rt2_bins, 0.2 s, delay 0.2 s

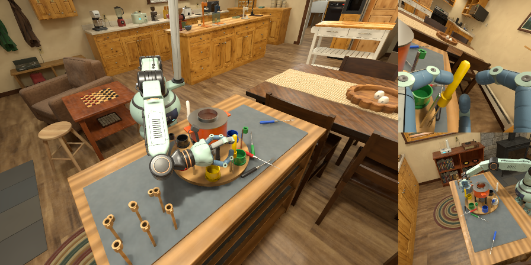R 656 -87 205, 30 95 0, 95 -30 0, 37, tips 0 -27 133, 23 13 133, -23 13 133. Base. Camera 973 -476 639, -62 49 -61, 65 75 -6

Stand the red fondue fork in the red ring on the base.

0 128 128 128 128 128 128 193 128 131 128 126 127 127 130 127 128 128 128 128
